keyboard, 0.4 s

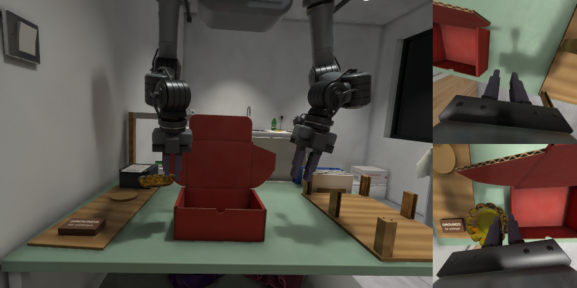R -109 161 579, -2 98 18, 99 -1 17, 16. L 228 142 574, -21 98 3, 98 21 0, 24. Base. Camera 1100, 1 12 99, 100 -4 0

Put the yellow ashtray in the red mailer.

R> d94 f1 w2 i7 e5 j1 x16
